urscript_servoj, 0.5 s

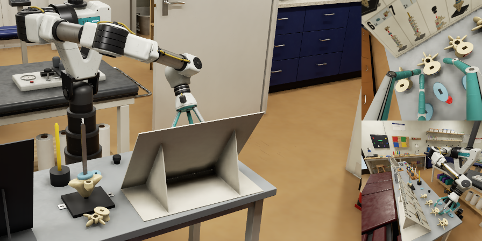R joints 98 -12 -114 84 -119 80 86, 544 179 32, 59 -12 -80, -78 -34 -52, 48, tips 0 -8 200, 64 37 200, -7 5 199. Torso joints 317. Base. Camera 1762 -908 849, -71 58 -40, 62 78 4
servoj([1.7118, -0.2015, -1.9820, 1.4703, -2.0753, 1.3883, 1.5078])
rq_move(186)
set_thumb([0.000, -0.008, 0.200])
set_index([0.064, 0.037, 0.200])
set_middle([-0.007, 0.005, 0.199])
set_torso([0.317])
set_base([0.000, 0.000, 0.0000])

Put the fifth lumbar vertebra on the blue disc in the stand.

servoj([1.6879, -0.2078, -1.9997, 1.4547, -2.0957, 1.3739, 1.5153])
set_index([0.064, 0.038, 0.200])
